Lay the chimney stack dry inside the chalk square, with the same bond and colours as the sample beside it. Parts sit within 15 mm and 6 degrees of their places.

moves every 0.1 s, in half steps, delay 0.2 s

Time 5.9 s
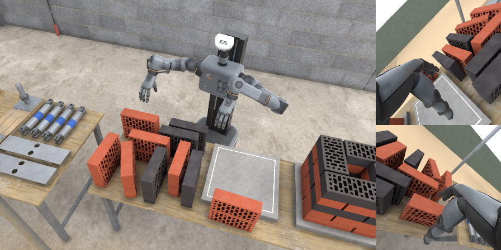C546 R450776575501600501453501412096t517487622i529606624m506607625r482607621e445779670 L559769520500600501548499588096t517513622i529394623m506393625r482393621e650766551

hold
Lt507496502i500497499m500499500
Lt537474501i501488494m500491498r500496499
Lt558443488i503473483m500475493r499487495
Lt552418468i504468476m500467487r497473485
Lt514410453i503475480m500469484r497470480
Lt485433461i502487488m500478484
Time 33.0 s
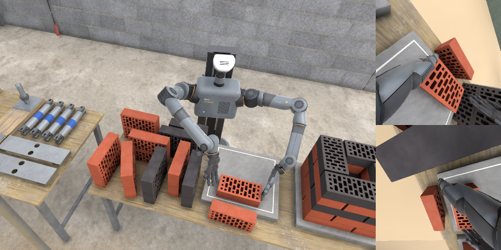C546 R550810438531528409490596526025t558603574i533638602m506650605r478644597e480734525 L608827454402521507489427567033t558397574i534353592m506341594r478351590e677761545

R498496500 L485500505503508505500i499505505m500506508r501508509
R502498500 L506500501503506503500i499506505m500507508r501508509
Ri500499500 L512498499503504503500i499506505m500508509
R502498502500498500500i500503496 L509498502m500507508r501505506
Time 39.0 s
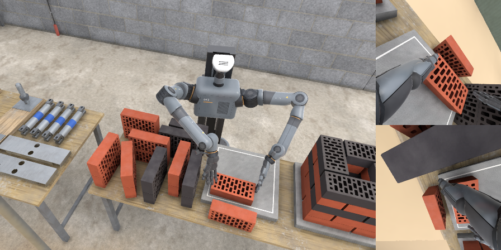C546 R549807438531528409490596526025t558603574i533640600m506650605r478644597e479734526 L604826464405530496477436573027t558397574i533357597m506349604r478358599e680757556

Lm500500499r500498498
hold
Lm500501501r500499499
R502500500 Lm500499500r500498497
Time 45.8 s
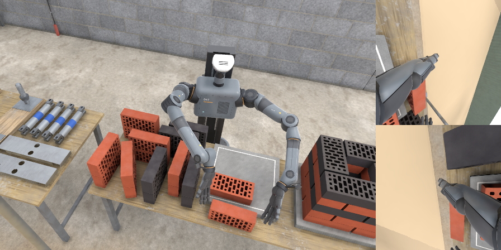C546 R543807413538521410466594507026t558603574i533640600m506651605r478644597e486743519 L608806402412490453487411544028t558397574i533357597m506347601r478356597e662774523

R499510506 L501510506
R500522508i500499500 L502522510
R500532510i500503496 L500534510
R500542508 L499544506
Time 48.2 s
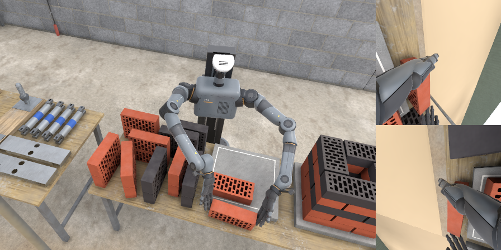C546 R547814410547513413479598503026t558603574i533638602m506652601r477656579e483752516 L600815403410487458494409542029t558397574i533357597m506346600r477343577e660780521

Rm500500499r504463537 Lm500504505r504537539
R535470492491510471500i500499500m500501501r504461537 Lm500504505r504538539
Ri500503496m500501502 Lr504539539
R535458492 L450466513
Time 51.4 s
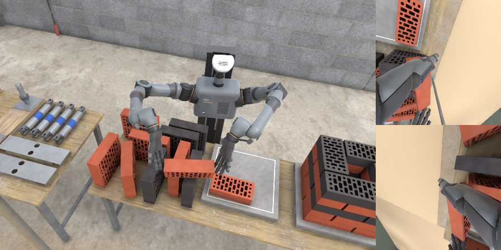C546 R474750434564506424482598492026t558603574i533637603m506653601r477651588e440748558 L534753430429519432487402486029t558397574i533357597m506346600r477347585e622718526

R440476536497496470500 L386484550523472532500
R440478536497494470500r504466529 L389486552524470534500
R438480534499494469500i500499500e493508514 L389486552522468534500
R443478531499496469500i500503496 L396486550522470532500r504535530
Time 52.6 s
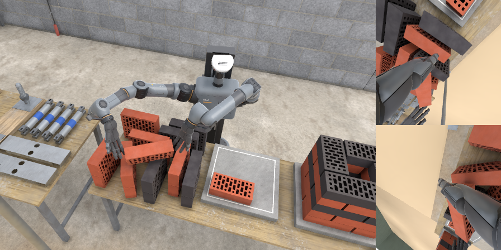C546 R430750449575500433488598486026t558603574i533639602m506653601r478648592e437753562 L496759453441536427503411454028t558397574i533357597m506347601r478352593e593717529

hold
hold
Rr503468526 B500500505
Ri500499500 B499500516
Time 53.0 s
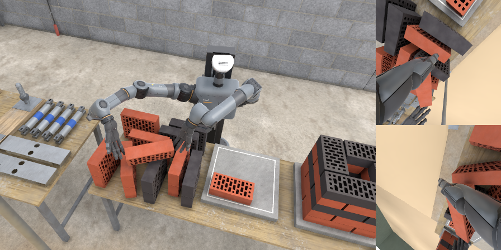C546 R430750449574499433488598485027t558603574i533640600m506653601r478648593e437753562 L496759453441536428503412453028t558397574i533357597m506347601r478353593e593717529

Ri500503496 B498500532
R543478501 L487476495 B497500547
R547476500 L490474492499478523500 B496500558
R547476500 L490474492 B496500566
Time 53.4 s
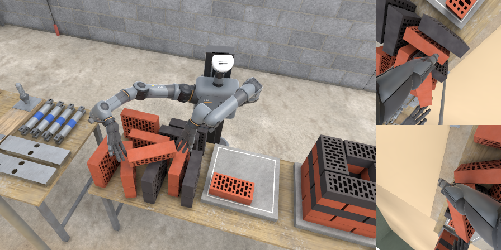C546 R439750442578500438489598485026t558603574i533639602m506653601r478648593e441753553 L505759450445536424506411454028t558397574i533357597m506347601r478352593e599717533

B495500571
R539478508508502474500i500499500 L483474496 B495500573
R538478512i500503496 B495500571
B496500567
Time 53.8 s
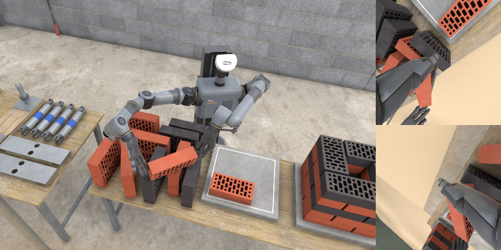C546 R480750421591500458492598483027t558603574i533639601m506653601r478648593e454753531 L542759443464535414516411457028t558397574i533357597m506347601r478352593e613717545

B496500560
B497500550
B497500537
R525478521i500499500 L479474490 B498500523
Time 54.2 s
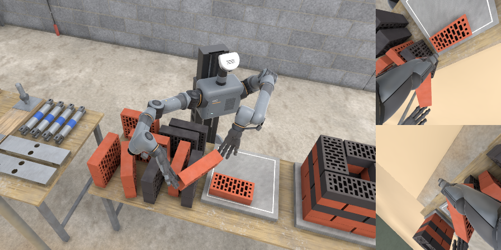C546 R512750411596500473495598482027t558603574i533640600m506653601r478648593e469753514 L569759444479535409523411460028t558397574i533357597m506347601r478352593e622717558

Ri500503496
R523480521 L477474487
Rr503468525
hold
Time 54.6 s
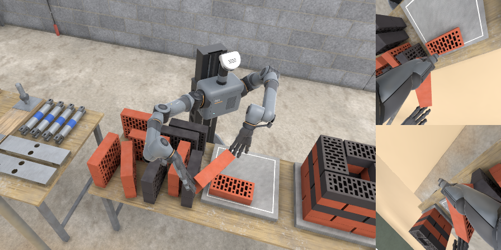C546 R523750410598499479497598481027t558603574i533639601m506653601r478647593e472753511 L578759446485536408526411461028t558397574i533357597m506347601r478352593e624717561

Ri500499500 L487476489
hold
Ri500503496
hold
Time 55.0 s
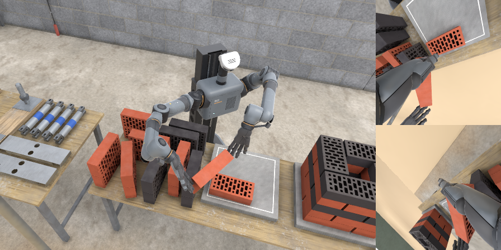C546 R522750410598499479497598481026t558603574i533638603m506653601r478647593e472753512 L577759446484536408526412461028t558397574i533357597m506347601r478352593e624717560

hold
R531478522
hold
Ri500499500 B500500503
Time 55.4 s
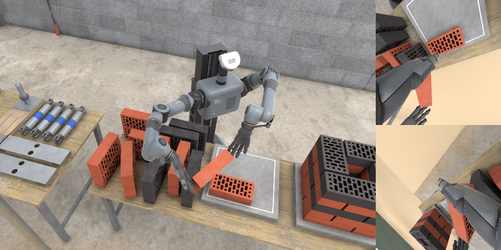C546 R522750410598499479497598481027t558603574i533640600m506653601r478647593e472753512 L577759446484536408526412461028t558397574i533357597m506347601r478352593e624717560

Ri500503496 B499500513
B498500528
R540478522 L491476488 B497500544
B497500557
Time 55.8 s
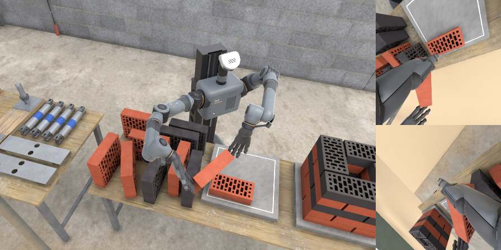C546 R527750409598499482497598481027t558603574i533639601m506653601r478647593e475753509 L582759447488536407527411462028t558397574i533357597m506347601r478352593e625717563

R542476523 L495474489 B496500566
Ri500499500 B495500571
R531478528i500503496 L487474489 B495500573
B495500573
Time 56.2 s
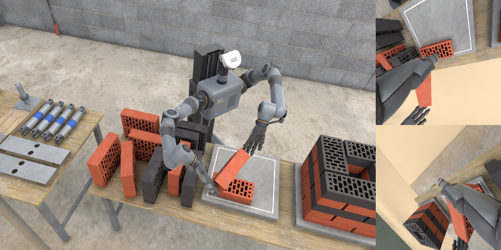C546 R561750408600500498500598481027t558603574i533640600m506653601r478647593e495753496 L608759454503535407533411467028t558397574i533357597m506347601r478353593e632717578

B495500570
B496500563
B497500554
R517478531i500499500 B497500542
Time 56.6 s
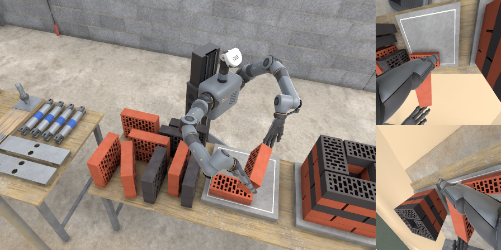C546 R602750415598500520504598481027t558603574i533640600m506653601r478647593e518753487 L639759470523535409539411475028t558397574i533357597m506347601r478352593e635717596

Ri500503496 L487474480 B498500528
R511478530 B499500512
R509480531 L487474478
hold
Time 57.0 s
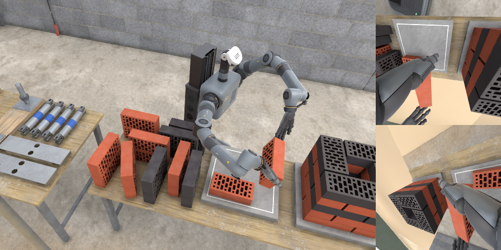C546 R624750423595499531507598482026t558603574i533639601m506653601r478647594e529753484 L654759482533536413542411480028t558397574i533357597m506347601r478352593e635717604

Ri500499500 L489476480
hold
hold
Ri501505494
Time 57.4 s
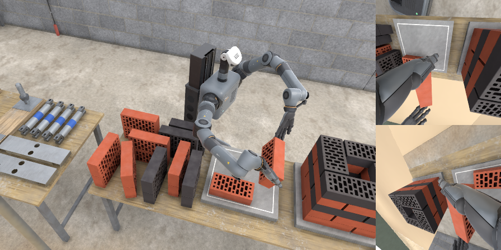C546 R622750422595499531507598482026t558603574i533638603m506653601r478647594e528753485 L652759481533536413542412479028t558397574i533357597m506347601r478352593e635717603

hold
hold
hold
hold
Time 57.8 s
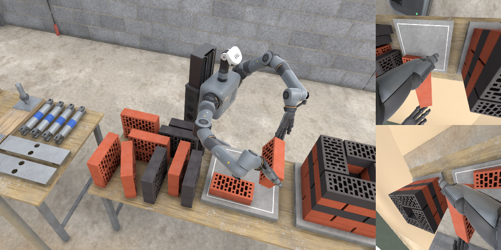C546 R622750422595499531507598482027t558603574i533639601m506653601r478647594e528753485 L653759481533536413542412479028t558397574i533357597m506347601r478352593e635717603

hold
R528490533i500499500 L503492479
R538506531i500503496 L513510475
R541530530 L517534474
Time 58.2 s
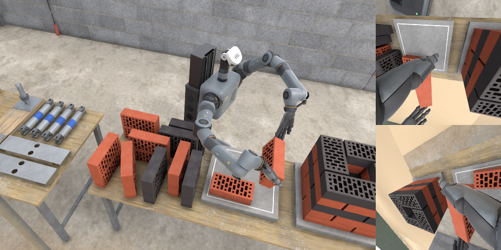C546 R623750422595499531507598482027t558603574i533639601m506653601r478647594e529753485 L653760481533536413542412480028t558397574i533357597m506347601r478352593e636718603

R540548530 L514550472
R532562532 L506558474
R520568534 L497560476
R516572535i500499500 L493562477
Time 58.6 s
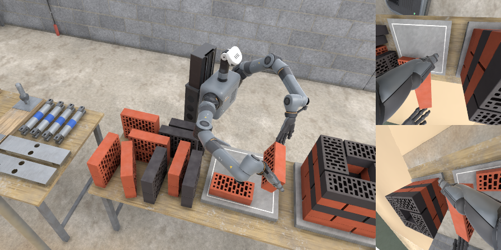C546 R628764421595499531507598481027t558603574i533640600m506653601r478647594e528757484 L657776480533536413542412479028t558397574i533357597m506347601r478352593e640723601

R519574537i500503496 L493562477
R520576536i500499500 L497562476
R520574536531502493500i501504494 L499562476
R521568538 L499556476478474511500
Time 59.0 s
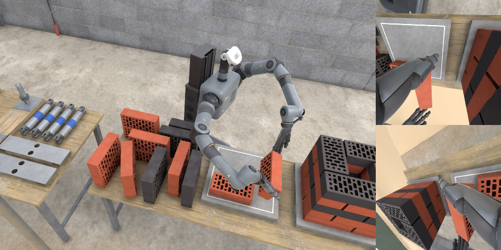C546 R627781421595499531507598481026t558603574i533639602m506653601r478647594e524762484 L657793480532536413542412479028t558397574i533357597m506347601r478352592e644728598

R523560538e503516497 L499544478
R521544538 L497526476
R519528539 L497510478
R517516537i500499500 L495496479480478511500
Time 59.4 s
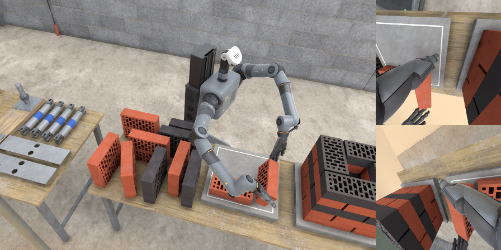C546 R627799421595500531507598481027t558603574i533640600m506653601r478647594e524765483 L657810480533536413541411479028t558397574i533357597m506347601r478352593e646735595

R516506535i500503496 L494490481
R518500535527502492500 L494486483480478511500
R520498534 L498486482479478509500
R525496531 L503484479r504532525
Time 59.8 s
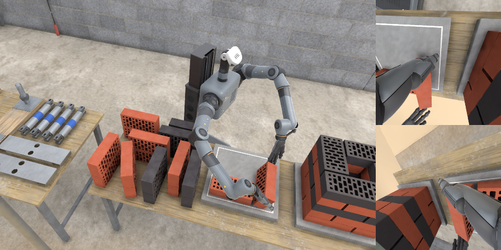C546 R627805421595499531507598482027t558603574i533639601m506653601r478646595e524767483 L657816481533535413541411479028t558397574i533357597m506347601r478353593e646736595

R533496529527500494500 L511484475482480510500r504532525
R547496526i500499500 L526484470
R559498526i500503496 L538484467
R569500524i500499500 L545486463
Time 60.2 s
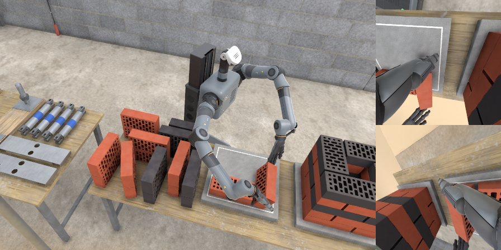C546 R628806420595499531507598482027t558603574i533640600m506653601r478644597e528769482 L658816481533535412541411480028t558397574i533357597m506347601r478354595e648738595

R575502524i501504494r503472521 L549490460481478506500
R577508524529502491500 L552494460481478506500
R577512524r503473521 L552496458481478506500
R575518524 L549502460
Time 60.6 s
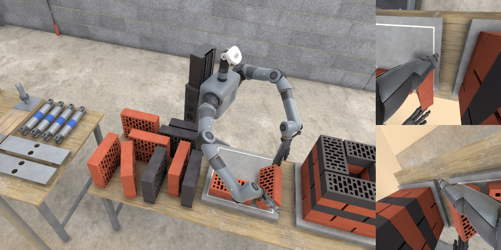C546 R640808417595500531506598481027t558603574i533639601m506653601r478644597e539773480 L669818478533536413542412479028t558397574i533357597m506347601r478355595e652746594

R567520526 L541504462
R556516529 L529502465
R544510531i500499500 L517496467
R532502534i500503496
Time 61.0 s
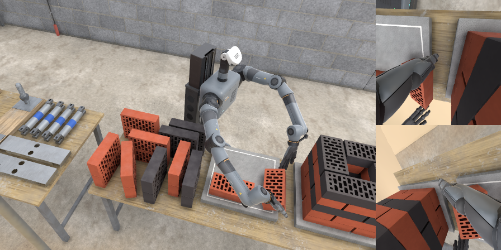C546 R648813415595500531506598481027t558603574i533640600m506653601r478645597e552780481 L678823475533536413542412479028t558397574i533357597m506347601r478354595e653755592

hold
Rr503472521
hold
hold
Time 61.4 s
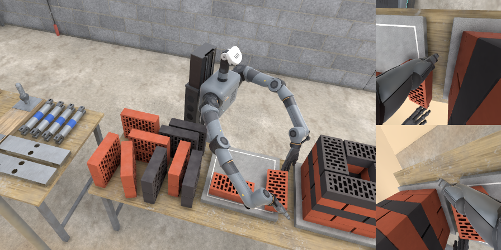C546 R650815415595499531507598481027t558603574i533640600m506653601r478644598e555781481 L680824475533536413542412479028t558397574i533357597m506347601r478355595e653757591

Ri500499500 L494482473
Ri500503496r503474519
R521494538r503475519
Rr503475518
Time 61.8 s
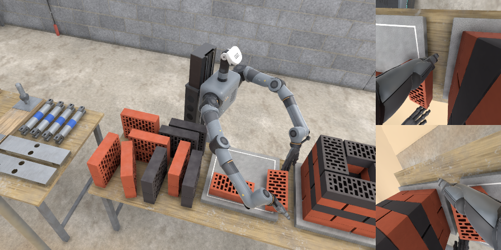C546 R651815414595499531507598481026t558603574i533639602m506653601r478643599e554781481 L680824475533536413542412479028t558397574i533357597m506347601r478355596e653757591

Rr503476518
Ri500499500
Rr502477517
Ri500503496r502478517 L492484473
hold
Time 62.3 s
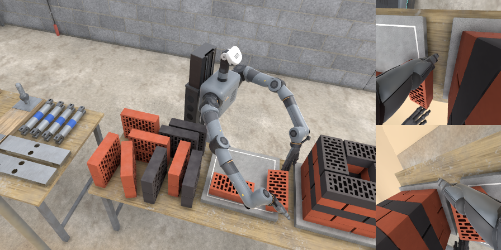C546 R651815414595499531507598480026t558603574i533638603m506653601r478642599e554781481 L680824475533536413542412479028t558397574i533357597m506347601r478356597e653757591

R517496541r502479516 L490486474
R512498542 L483486477
R502498545r502480516 L471486480
R492500547i500499500r502480516 L463488482r503528521e484474493
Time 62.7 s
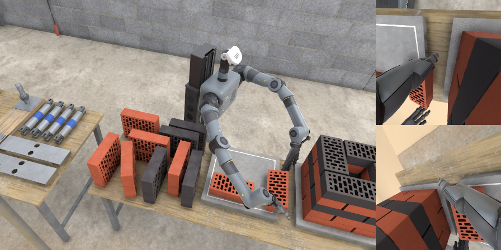C546 R650815414595499531508598480027t558603574i533640600m506653601r478643599e553781481 L680824475533536413542412479028t558397574i533357597m506347601r478356598e654757591

R486498546i500503496 L459486482
R480502548 L452488486
R480502548 L452488488
R480502548527500494500 L454488488
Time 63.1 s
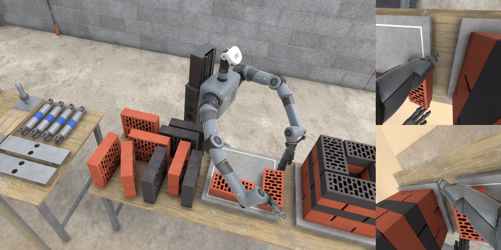C546 R643816416595499531507598481027t558603574i533639601m506653601r478645596e543779480 L672826477533536413542411479028t558397574i533357597m506347601r478356597e652751592

R481502545 L460488486481480506500r503528521
R488504540525500494500i500499500 L466492485
R495508534i500503496r502477519 L474496485485482505500r503527520
R500510527521500495500 L485500487487484505500
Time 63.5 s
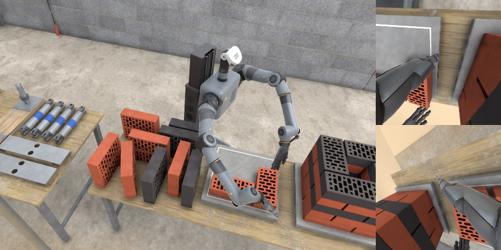C546 R635819419595499531507598480026t558603574i533638602m506653601r478645596e534777481 L663828480533536413541411480028t558397574i533357597m506347601r478357598e650746592

R502510516518500496500e506504499 L492502494487486505500r503526519
R499510506516500497500 L495506503491488504500r503524517
R497504497512502497500i500499500r502481514 L498504509492492502500r503519513
R493490487508502498500i500503496r502483512 L501492514494494499500r502513509
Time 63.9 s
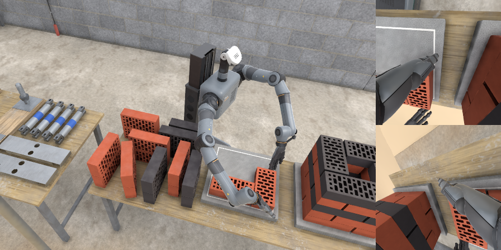C546 R632821418595500532507598480027t558603574i533640600m506653601r479635606e534778481 L661831482533537413542412478028t558397574i533357597m506347601r480369609e650746592

R493466485504502499500r501487508 L503470516496496499500r501507505
R492442492r500496503 L503444514498498498500r501500501
R491424498502502500500r499510494 L500426508500500498500r499487491
R491416506498500500500r498518488 L500416500499504496500r498482486
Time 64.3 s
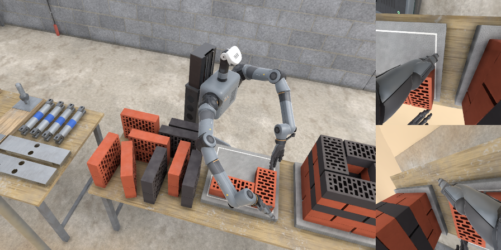C546 R631815415595499531507598480027t558603574i533640600m506653601r481621616e535776481 L661825485533536413541411479028t558397574i533357597m506347601r480377615e650740595

R487418515497498503500i500499500r498517487 L499416496501510494500r498482484
R481428523495498505500r499511490 L498420492500516492500
R474438528494498508500r499505494 L495428489499522488500
R466446532492496508500i501505494r499505494 L491438488500528484500r500498498
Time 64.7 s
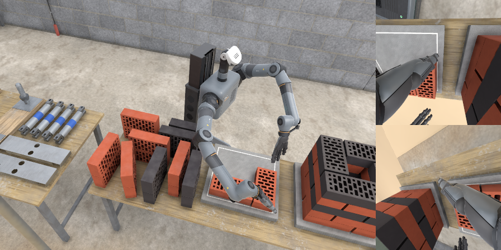C546 R627797418595503531504597477026t558603574i533637603m506653601r479640602e528767482 L661805484526534410533409475028t558397574i533357597m506347601r478357598e649733600

R463452535490496508500 L491442486500530482500
R463456537492496510500 L489442486500530482500
R466454538494496510500 L487442487498532482500
R468454538494494510500i500499500 L485444487498532482500
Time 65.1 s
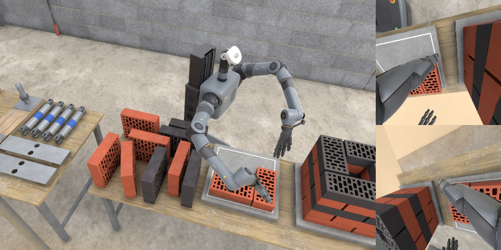C546 R619786426594512533498596471027t558603574i533640600m506653601r478644597e518759486 L658792481509532406514406469028t558397574i533357597m506347601r478356597e649731601

R469454538494494510500i500503496 L485446489498530482500e494490501
R468454540494494510500 L483444489496530482500
R466454540495494507500 L481448490496530482500
R468458540497494507500 L479450490496530482500
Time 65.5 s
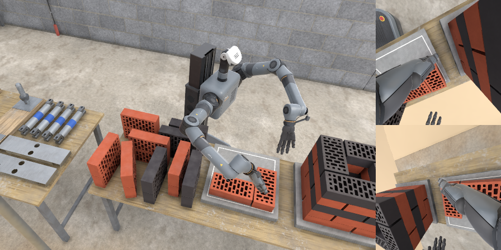C546 R612776435591520535492594467027t558603574i533640600m506653601r478644597e510753491 L653780478491530405494405470028t558397574i533357597m506347601r478356597e648729602

R469464538497496507500 L477456491497530484500
R471474535497496507500i500499500 L480466492497528484500
R476482530499494504500 L482478494497522486500
R483490524501496504500i500503496 L485488495496518491500
